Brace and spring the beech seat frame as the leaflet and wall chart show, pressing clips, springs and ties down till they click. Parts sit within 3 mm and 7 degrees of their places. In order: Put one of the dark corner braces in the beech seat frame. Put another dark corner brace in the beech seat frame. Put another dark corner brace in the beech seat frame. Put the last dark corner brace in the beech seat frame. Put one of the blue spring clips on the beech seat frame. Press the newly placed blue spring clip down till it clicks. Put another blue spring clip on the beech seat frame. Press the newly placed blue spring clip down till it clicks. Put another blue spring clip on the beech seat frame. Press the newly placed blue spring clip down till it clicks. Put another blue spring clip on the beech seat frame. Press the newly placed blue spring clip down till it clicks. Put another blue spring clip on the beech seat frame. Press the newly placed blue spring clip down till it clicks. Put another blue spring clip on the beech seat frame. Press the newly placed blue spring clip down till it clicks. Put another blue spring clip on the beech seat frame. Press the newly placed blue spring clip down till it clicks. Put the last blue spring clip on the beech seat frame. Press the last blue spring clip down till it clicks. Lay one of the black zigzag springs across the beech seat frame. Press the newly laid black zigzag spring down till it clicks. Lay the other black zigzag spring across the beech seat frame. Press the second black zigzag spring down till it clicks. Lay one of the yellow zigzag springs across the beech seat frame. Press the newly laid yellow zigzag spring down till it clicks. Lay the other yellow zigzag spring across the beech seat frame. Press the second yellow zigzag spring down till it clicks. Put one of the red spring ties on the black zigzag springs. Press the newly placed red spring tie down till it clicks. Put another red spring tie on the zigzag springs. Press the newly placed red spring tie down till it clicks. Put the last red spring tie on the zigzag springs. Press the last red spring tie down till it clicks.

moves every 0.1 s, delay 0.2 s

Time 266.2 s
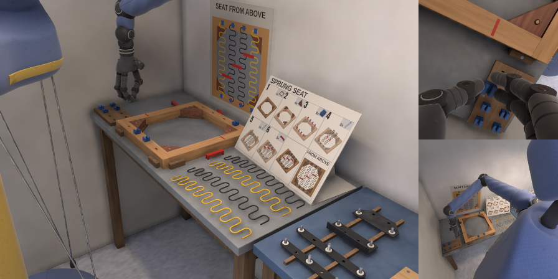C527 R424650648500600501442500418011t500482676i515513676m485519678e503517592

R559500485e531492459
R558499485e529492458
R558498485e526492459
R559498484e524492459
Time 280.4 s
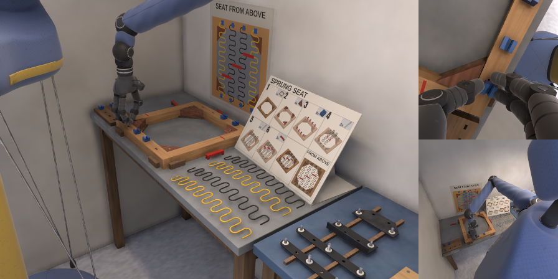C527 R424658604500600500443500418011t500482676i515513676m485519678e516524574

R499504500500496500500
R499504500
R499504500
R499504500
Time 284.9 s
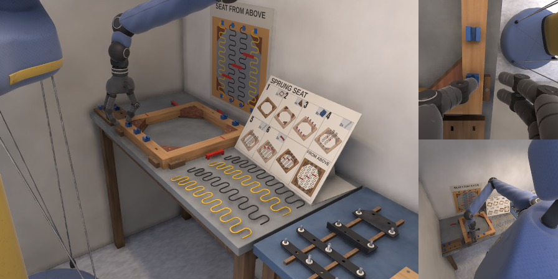C527 R417657602495600496418493444032t500471678i515525678m485525678e515529574

R490482524501495499500
R487488539501493499500e483487527
R484495550501492499500e477490533
R482498557501491499500
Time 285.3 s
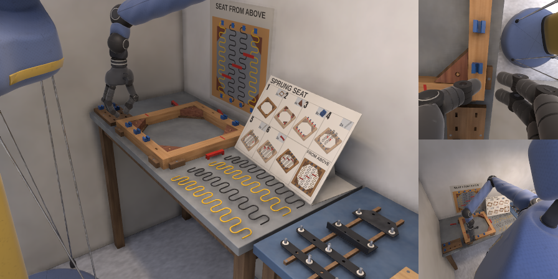C527 R415649609495600497420494440025t500476676i515523678m485523678e511522582

R481499557502490498500
R481499557502490498500
R482499557502490498500
R482500555502490499500e468495530
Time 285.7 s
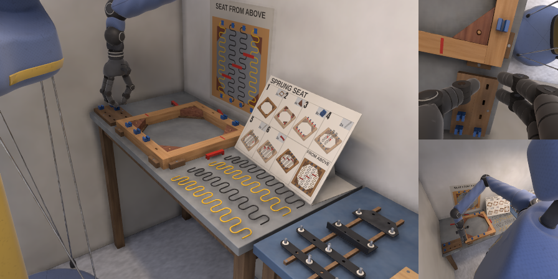C527 R408649634497600498430497429026t500475676i515523678m485523678e497520598

R482503553502491499500
R486513541502493499500
R491523527502496499500
R496525513502498499500
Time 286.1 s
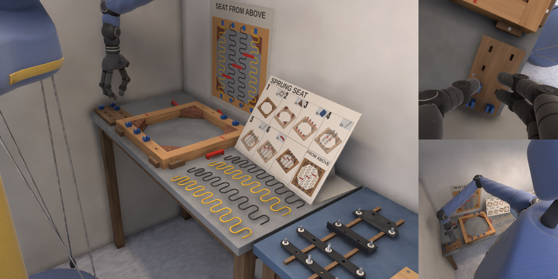C527 R401650658499600499440498420026t500475676i515523678m485523678e484519610

R498521504
R500512499
hold
hold
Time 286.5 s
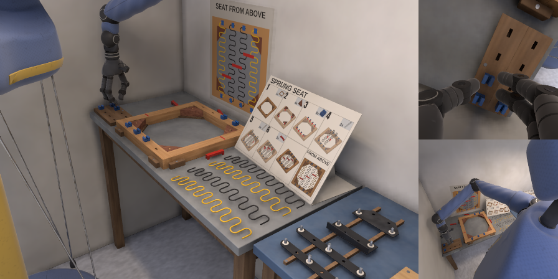C527 R400660663500600499443500418026t500475676i515523678m485523678e480524612

hold
R499505500
R499511501
R498513500
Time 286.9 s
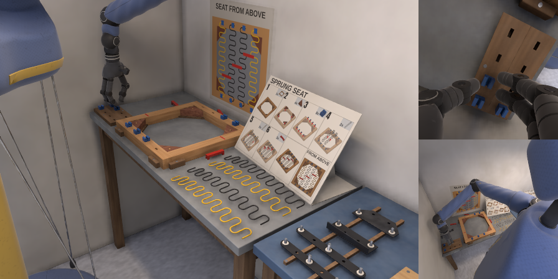C527 R400661663500600500443500418026t500475676i515523678m485523678e480526612

R498511500
R498510499
R499509500
R499505500
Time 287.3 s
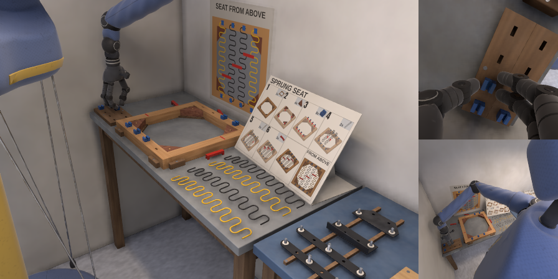C527 R400666663500600500442500418026t500475676i515523678m485523678e479529612

hold
hold
R500499499t500504500i500496500m500496500
R500498499
Rt500504500m500496500
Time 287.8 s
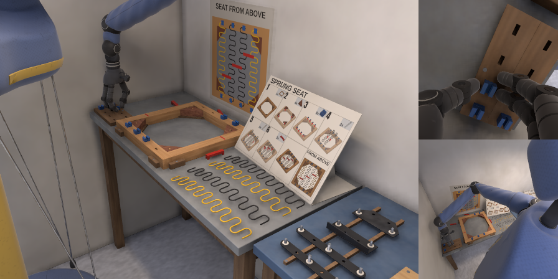C527 R400668663500600500443500418026t500475676i515523678m485523678e479531611

R499498500t500504500i500496500m500496500
Rt500501500i500499500m500499500
Rt500504499i500498500m500497499
R499497500t500506498i500497499m500495498
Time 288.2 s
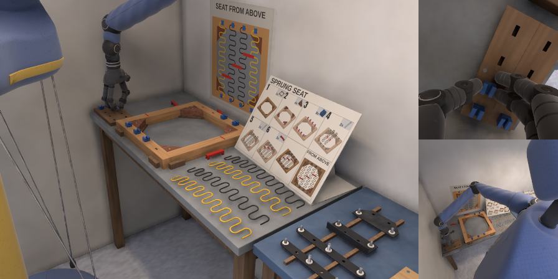C527 R400668663500600500443500418017t500480676i515519678m485519678e479531611

R499489499
R500478499t500507498i500496499m500493498e505484500
R505466498t500506498m500492498e510475498
R514460496i500497499
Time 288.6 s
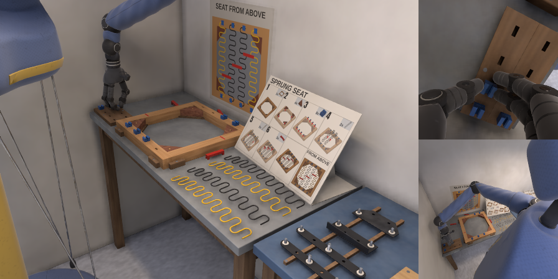C527 R400665663500600500442500418014t500482676i515516677m485519678e480527611

R531466492m500491497
R548479489
R558491487
R562497487e539488463
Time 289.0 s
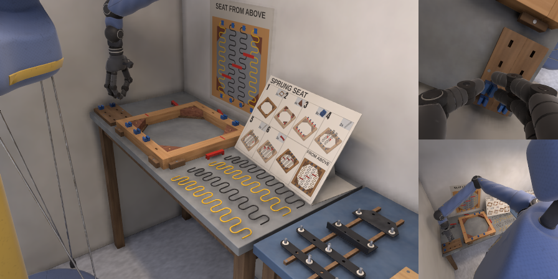C527 R410651661500600501442501418011t500483676i515513676m485520678e492517604

R563499486
R563498487
R563499486
R562499486e529493461
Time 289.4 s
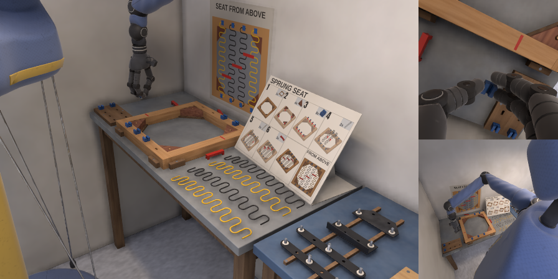C527 R434650656500600500443500418011t500483676i515513676m485520678e504513591

R564499485e527490461
R563498487e523492464
R563498486e522493462
R561497487
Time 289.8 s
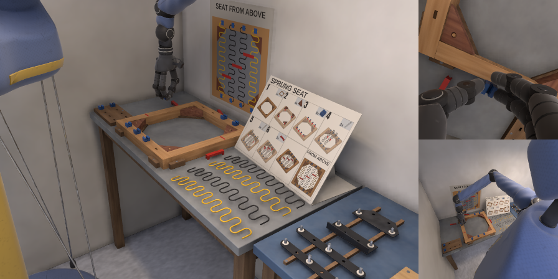C527 R466650649500600500442500418011t500483676i515513676m485520678e520508570

R562499486
R561499486
R554503488e510499477
R541508491
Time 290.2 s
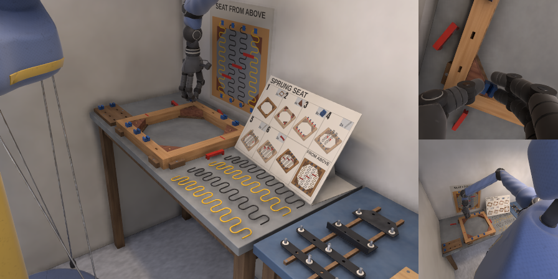C527 R490650643500600500443500418011t500483676i515513676m485520678e526507558

R524514495
R509518498
R501512499
hold
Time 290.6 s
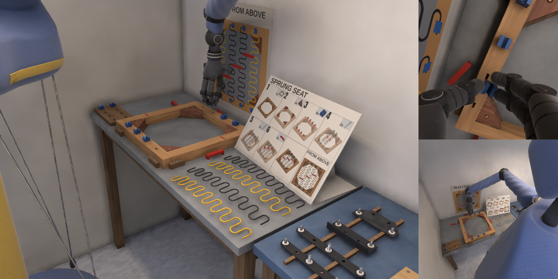C527 R509655639499600500443500418011t500483676i515513676m485520678e529509551

R498498500501500499500
hold
hold
hold
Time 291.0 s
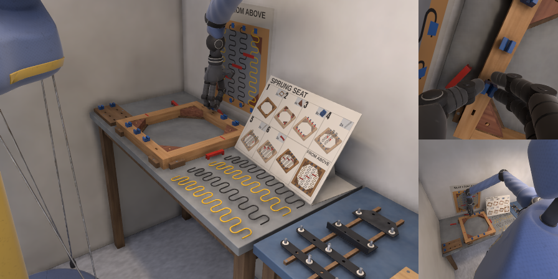C527 R509657639500600500443500418011t500483676i515513676m485520678e529509551

hold
R498498500
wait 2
R498498500
Rm500490496
hold
R499500500500499500500
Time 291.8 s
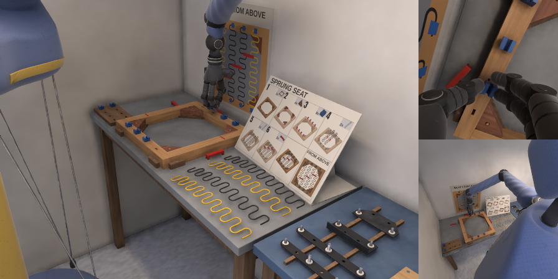C527 R509657639500600500443501418011t500483676i515513676m485519678e529509551

R499502500500497500500
R499503500500495500500
R499504501500495500500
R499504501
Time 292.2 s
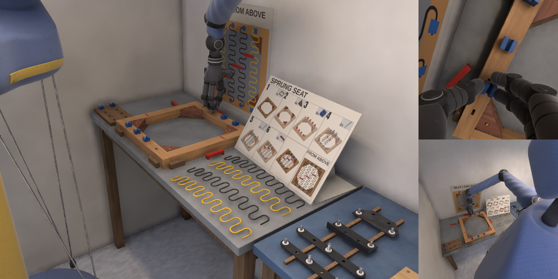C527 R509658639500600500445500416011t500482676i515513676m485519678e529510552

R499504500
R499504499
R498504499
R498502500501499499500
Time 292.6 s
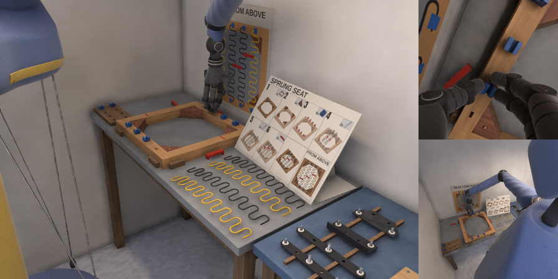C527 R509661640500600500448500415011t500482676i515513676m485519678e528511552

R499500500
R499498500500500500500
hold
hold
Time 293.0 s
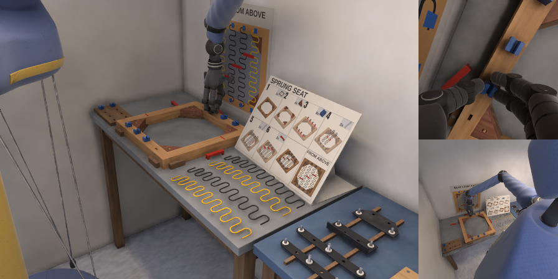C527 R509662639501600501449501414011t500482676i515513676m485519678e528512552

Rt500504499m500492498
Rt500501499m500497499
Rt500499500i500501500m500501500
Rt500498500i500502500m500502500
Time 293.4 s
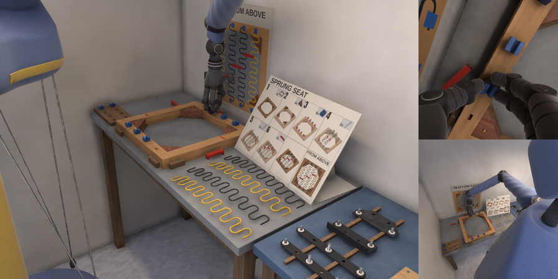C527 R509662640500600501448501414011t500482676i515513676m485519678e528512553

Rt500497500i500504500m500503500
Rt500496500i500505500m500504500
Rt500494500i500508501m500505500
Ri500508502m500503500
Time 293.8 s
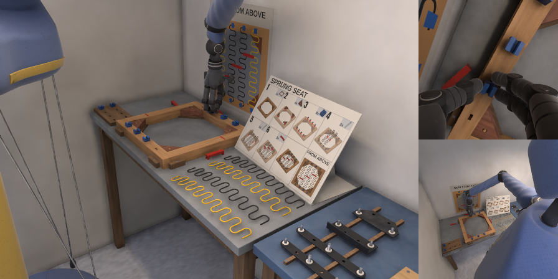C527 R509662640500600501448501414017t500479676i515515676m485522678e528512553

hold
Rt500498500i500504501
R499498499
R499491499
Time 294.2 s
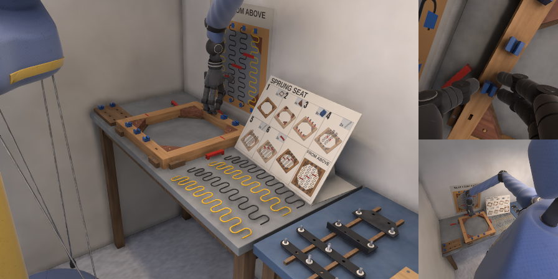C527 R509662640500600501448501414028t500474676i515523678m485526678e528512553

R498484499500501500500
R495484498499506501500i500501500e501494499
R491489496498513502500e500499501
R487494495497522503500e500507499
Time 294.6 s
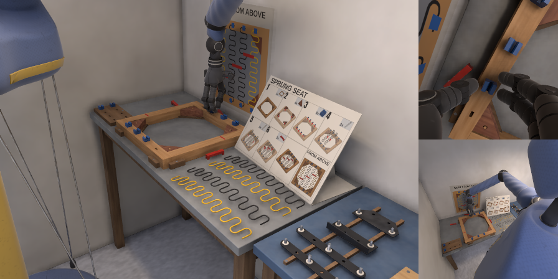C527 R509659639500600501448501415030t500473676i515525678m485526678e529510551

R484497494496528504500e500512498
R486502494496523503500e499512500
R492503497498513501500
R496504499
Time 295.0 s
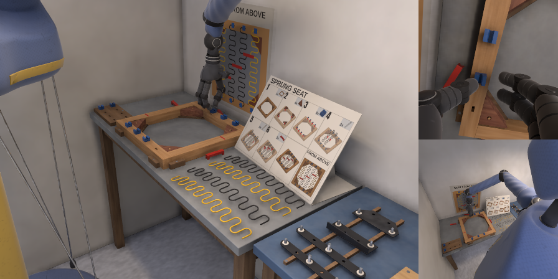C527 R504656637496600498425495434030t500473676i515526678m485526678e529511550

R498506499500501500500
R499505500
R499505500500500500500
R499506500t500498501
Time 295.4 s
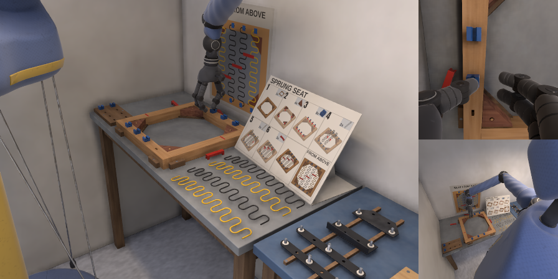C527 R502659637494600497418493444029t500474676i515526678m485526678e529514551

R499508499t500497502
hold
Rt500494503
R498500498t500492503
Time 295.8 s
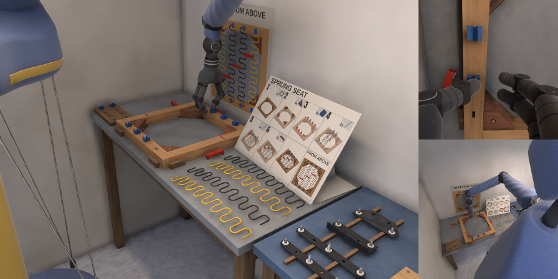C527 R503660637495600497417495444026t500478675i515526678m485526678e529515551

R497493498t500491504
R498492499t500492503
Rt500493502
hold
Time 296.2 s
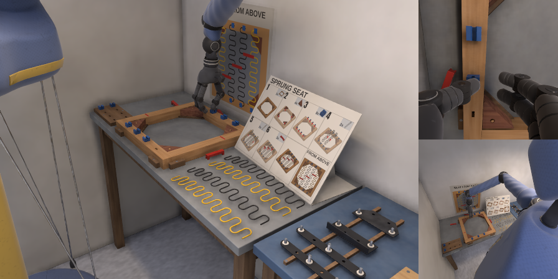C527 R502658637495600497418494444030t500473677i515526678m485526678e529514550

hold
R499489500t500496501
R497480501
R486477504t500502499
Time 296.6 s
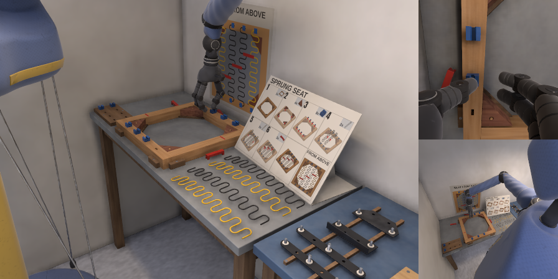C527 R502658636494600496418493444032t500471678i515526678m485526678e529514550

R473481507500500500500t500504498e496491511
R459488513501500500500t500504498
R448495517t500503499
R441499519501500501500
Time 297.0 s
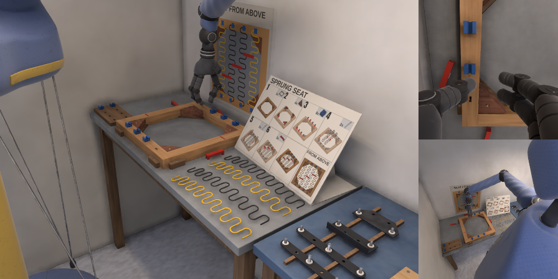C527 R497650638494600497418494444033t500470677i515526678m485526678e529509551

R441499519502500501500e485509530
R441499518e484507530
R441498518502500500500e481509533
R440499518502500500500e480510532
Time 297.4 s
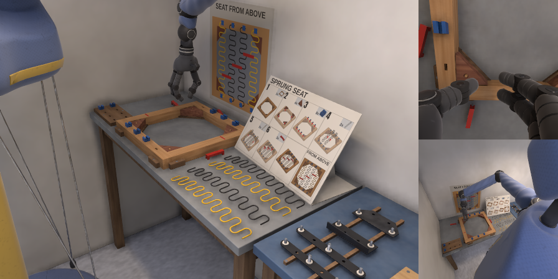C527 R474649646494600499418494444030t500473676i515526678m485526678e523512563

R442498518502500501500e479511531
R441499519502500501500e477511532
R441499519502500501500e474509534
R441499518502499500500
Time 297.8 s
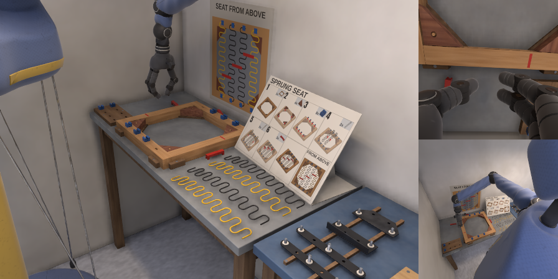C527 R449649655494600502417496444030t500473676i515526678m485526678e514515578

R442499518502499500500
R442499518502500501500
R442499518502500501500e466511532
R442500518502500500500e464509532
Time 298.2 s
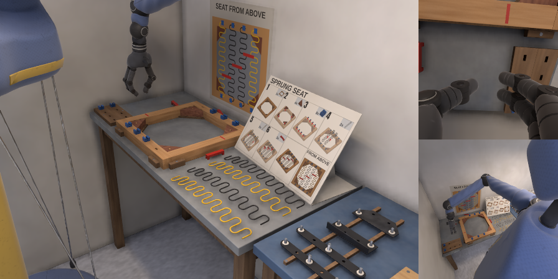C527 R420649665493600505418497443030t500473676i515526678m485526678e498520597

R446503517502500500500e466510528
R457513513502500501500e472516520
R472522509e479520512
R486525504e487521505
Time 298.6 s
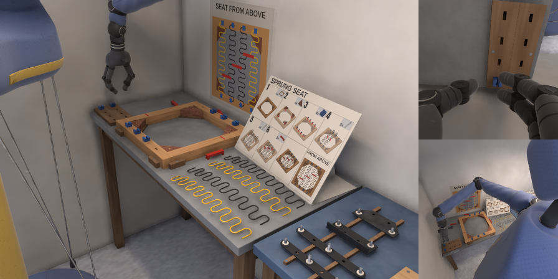C527 R397651673493599507418498443030t500473676i515526678m485526678e483525610

R495520501e494516501
R498512499e499508499
Re500503499
hold
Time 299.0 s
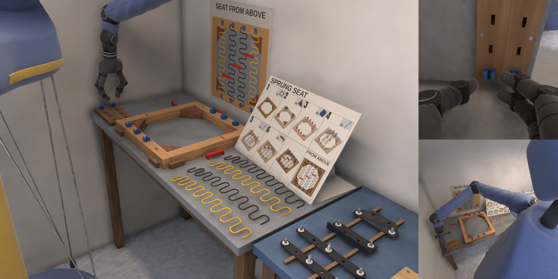C527 R392660674492599507418498443030t500473676i515526678m485526678e479531611

hold
hold
hold
R500499500
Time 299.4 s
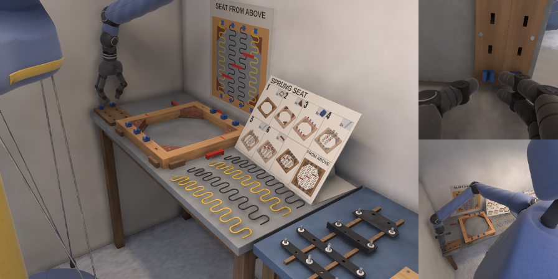C527 R391661674492599508418498443030t500473676i515526678m485526678e479531611

R500499499
hold
hold
hold
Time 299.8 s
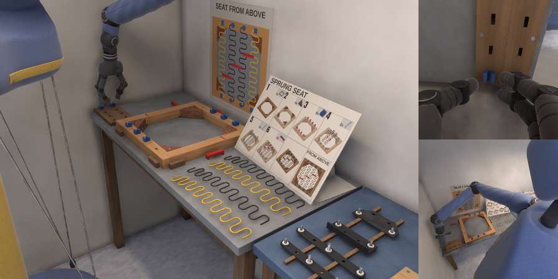C527 R392661674492599508418498443030t500473676i515526678m485526678e479531611

R499505500
R498510500500501500500
R498512500
R498511500
R499510500
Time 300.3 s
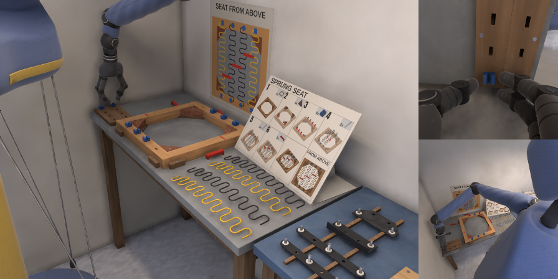C527 R392664674492599508417498444030t500473676i515526678m485526678e478534611

R499508500
R499505499
hold
hold
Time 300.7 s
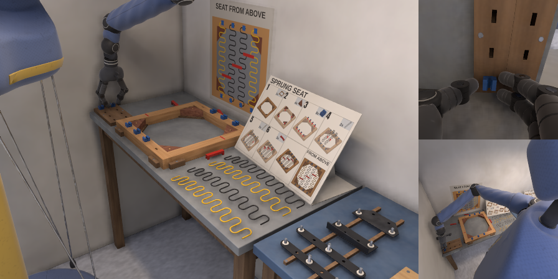C527 R392668674492599508417497444030t500473676i515525678m485526678e478536611

R499499500t500505500i500496501m500495500
R499497500
Rm500495500
Rt500505500i500495500m500495500
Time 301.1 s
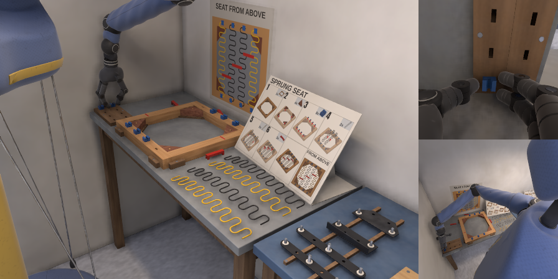C527 R392668674492599508417497444024t500477676i515523678m485522678e478536611

Rt500502499i500498499m500498499
Rt500504499i500496499m500496499
R499497499t500506498i500495498m500495498
R499490499
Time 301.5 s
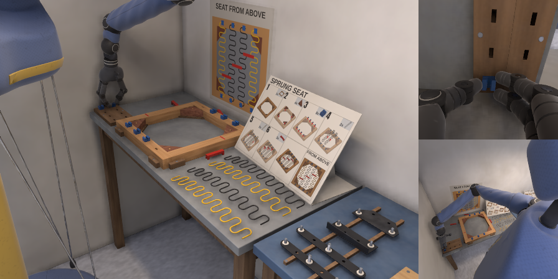C527 R392668674492599508417498444018t500479676i515520678m485519678e478536611

R500480500t500506498
R504468499m500495498
R513461497e516472495
R529467494i500495499m500495499
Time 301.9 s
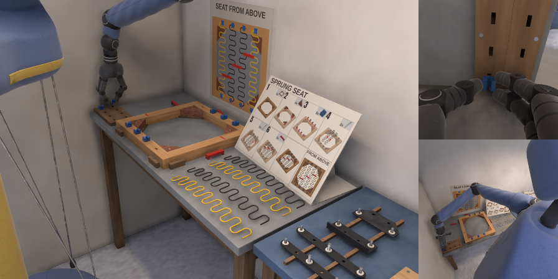C527 R393660674492599508417498444017t500480676i515519678m485519678e480531610

R544479492
R555490491
R561496490
R561499490e534490467
